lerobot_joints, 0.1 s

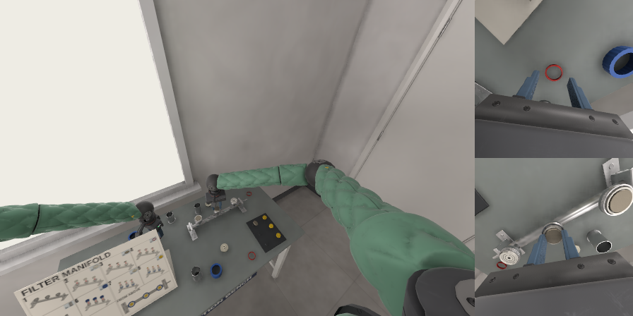R joints 66 30 -96 91 68 -73 65, 758 -64 911, 0 0 -100, 0 100 0, 30. L joints 79 42 -124 91 -102 49 -160, 730 288 840, 0 -1 -100, 60 80 0, 56. Torso joints 935. Base. Camera 151 -21 1709, 78 -22 -59, -27 -96 0
{"right_j1.pos": 66.2, "right_j2.pos": 29.9, "right_j3.pos": -95.8, "right_j4.pos": 90.5, "right_j5.pos": 67.9, "right_j6.pos": -72.8, "right_j7.pos": 65.3, "right_grip.pos": 27, "left_j1.pos": 79.3, "left_j2.pos": 41.8, "left_j3.pos": -124.0, "left_j4.pos": 91.4, "left_j5.pos": -102.1, "left_j6.pos": 49.2, "left_j7.pos": -159.9, "left_grip.pos": 51, "t1.pos": 934.5, "forward.pos": 0.0, "left.pos": 0.0, "turn_left.pos": 0.0}

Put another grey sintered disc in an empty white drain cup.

{"right_j1.pos": 66.2, "right_j2.pos": 29.9, "right_j3.pos": -95.9, "right_j4.pos": 90.5, "right_j5.pos": 67.9, "right_j6.pos": -72.7, "right_j7.pos": 64.8, "right_grip.pos": 39, "left_j1.pos": 79.3, "left_j2.pos": 41.8, "left_j3.pos": -124.0, "left_j4.pos": 91.4, "left_j5.pos": -102.0, "left_j6.pos": 49.2, "left_j7.pos": -160.0, "left_grip.pos": 51, "t1.pos": 934.4, "forward.pos": 0.0, "left.pos": 0.0, "turn_left.pos": 0.0}
